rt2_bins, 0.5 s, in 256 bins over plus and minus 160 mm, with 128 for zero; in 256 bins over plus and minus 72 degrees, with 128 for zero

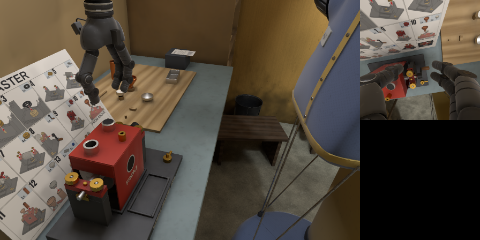R 694 131 1006, 1 0 -100, -34 -94 -1, 67, tips 0 -52 176, 15 38 178, -15 38 178. Camera 420 673 1293, 13 -83 -55, -98 -18 3

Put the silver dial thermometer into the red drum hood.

0 151 66 118 128 128 114 192 128 140 128 128 124 128 128 123 128
